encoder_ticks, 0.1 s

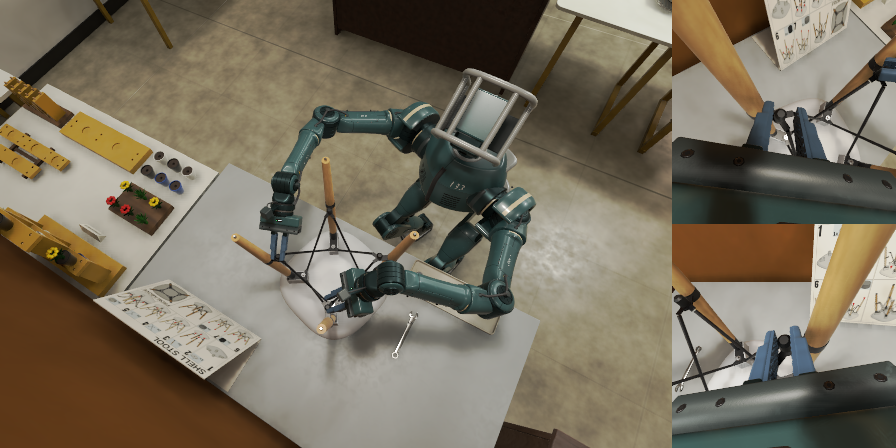R joints 109 29 -91 65 -71 47 -8, 684 -81 1017, 61 58 -54, 69 -73 0, 16. L joints 109 30 -76 71 -95 74 18, 644 129 1049, 64 -31 -71, -44 -90 0, 25. Torso joints 183. Base. Camera 702 325 2003, -19 -36 -91, -81 59 -6
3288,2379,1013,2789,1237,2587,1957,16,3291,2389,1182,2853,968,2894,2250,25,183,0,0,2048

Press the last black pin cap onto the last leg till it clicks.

3274,2383,1007,2799,1231,2578,1959,0,3290,2386,1182,2849,969,2893,2247,25,183,0,0,2048
